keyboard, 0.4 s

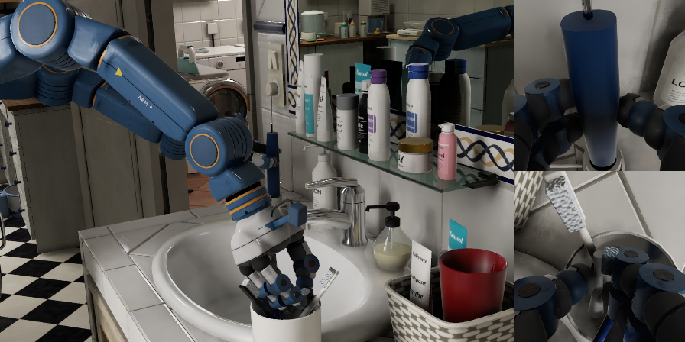R 28 401 851, 42 87 -26, -72 14 -68, 3, tips 0 -14 116, 15 11 120, -15 12 121. L 6 403 1561, 93 31 20, 21 0 -98, 23, tips 0 22 113, 15 -23 116, -15 -23 116. Camera 524, -1 27 96, 100 5 0

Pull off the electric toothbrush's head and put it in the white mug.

R> z7 thumb 0 -4 0 index 0 4 -1 middle 0 4 -1 L> f10 x15
